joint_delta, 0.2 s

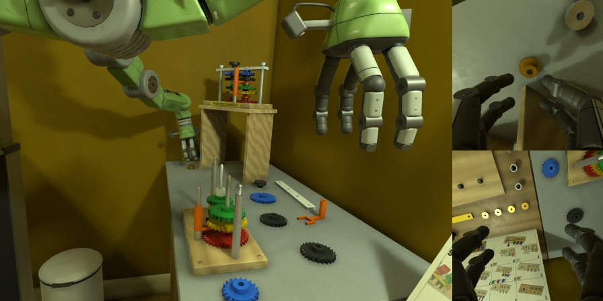R joints 15 -19 90 51 69 -158 -24, 485 -304 305, 9 -2 -100, 21 98 0, 100, tips 18 -58 146, 18 58 146, -18 58 146, -18 -58 146. L joints 59 27 20 38 45 -98 -140, 413 622 57, 24 -9 -97, 33 94 -1, 36, tips 18 26 147, 18 -26 147, -18 -25 147, -18 25 147. Torso joints 820. Base. Camera 250 -573 335, 25 95 -20, 97 -25 5

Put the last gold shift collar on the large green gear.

R500499501500500500500501t500500500i500500501m500500501r500500501 L493541446466474565467501t500499500i500500500m500500500r500499500 B500500500
